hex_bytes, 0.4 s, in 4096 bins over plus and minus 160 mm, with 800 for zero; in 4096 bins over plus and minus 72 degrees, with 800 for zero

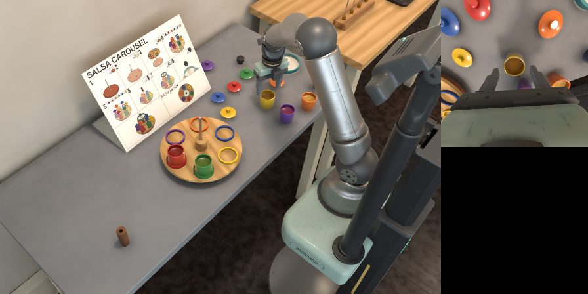R 176 1120 1172, 0 100 0, 89 0 45, 68. Base. Camera 1203, 0 78 63, 100 0 0

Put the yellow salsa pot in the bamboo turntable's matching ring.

7F8802982800800800616800800800
